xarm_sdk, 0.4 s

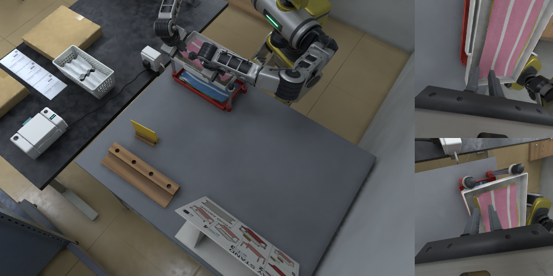R 456 -137 204, -35 -13 -93, -86 -34 37, 20. L 386 44 204, -35 -14 -93, -86 -34 38, 21. Base. Camera 851 706 1236, -23 -39 -89, -85 53 -1
right.set_servo_cartesian([456.1, -136.8, 204.5, 158.1, 0.1, -68.6])
right.set_gripper_position(156)
left.set_servo_cartesian([385.7, 44.4, 204.2, 157.9, -0.2, -68.6])
left.set_gripper_position(159)
base.move(0.0, 0.0, 0.0)

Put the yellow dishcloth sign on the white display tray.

right.set_servo_cartesian([466.3, -132.8, 231.5, 158.2, 0.1, -68.7])
left.set_servo_cartesian([396.0, 48.4, 231.3, 158.0, -0.2, -68.6])
base.move(0.1, 0.1, 0.0)
